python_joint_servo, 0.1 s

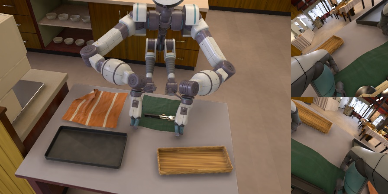R joints 111 42 -74 94 -134 78 -117, 895 -184 0, 0 1 -100, 98 -18 0, 19, tips 24 31 133, 25 86 135, 9 54 93. L joints 103 25 -58 82 43 -76 36, 940 49 -1, 0 0 -100, -98 19 0, 20, tips 24 -30 133, 25 -87 135, 8 -54 93. Torso joints 267. Base. Camera 1760 -144 997, -74 0 -67, -1 100 2
right.servo_j([1.944, 0.725, -1.300, 1.648, -2.333, 1.361, -2.036])
right.gripper.move(0.019)
right.move_thumb(0.024, 0.031, 0.133)
right.move_index(0.025, 0.086, 0.135)
right.move_middle(0.009, 0.054, 0.093)
left.servo_j([1.791, 0.436, -1.011, 1.439, 0.748, -1.329, 0.628])
left.gripper.move(0.020)
left.move_thumb(0.024, -0.030, 0.133)
left.move_index(0.025, -0.087, 0.135)
left.move_middle(0.008, -0.054, 0.093)
torso.move(0.267)
base.move(0.000, 0.000, 0.000)

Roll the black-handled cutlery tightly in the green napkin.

right.servo_j([1.940, 0.723, -1.302, 1.645, -2.336, 1.355, -2.036])
right.move_middle(0.009, 0.054, 0.092)
left.servo_j([1.787, 0.435, -1.011, 1.435, 0.746, -1.324, 0.627])
left.move_middle(0.009, -0.054, 0.094)
